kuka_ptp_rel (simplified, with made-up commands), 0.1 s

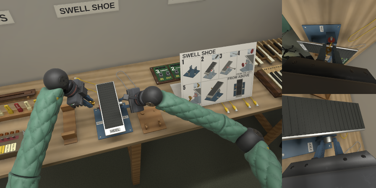R joints 72 21 -60 91 -122 66 -37, 932 107 70, 52 53 -67, 80 -3 60, 27. L joints 78 39 -51 78 -86 100 114, 923 259 141, 4 -45 -89, 96 -23 16, 19. Torso joints 484. Base. Camera 317 224 881, 61 -21 -77, -31 -95 2

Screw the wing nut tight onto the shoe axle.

R: GRIP(0.0)
L: PTP_REL {A1 -1.37, A2 0.05, A3 0.69, A4 -1.11, A5 1.54, A6 -0.95, A7 1.30}
L: GRIP(0.2)
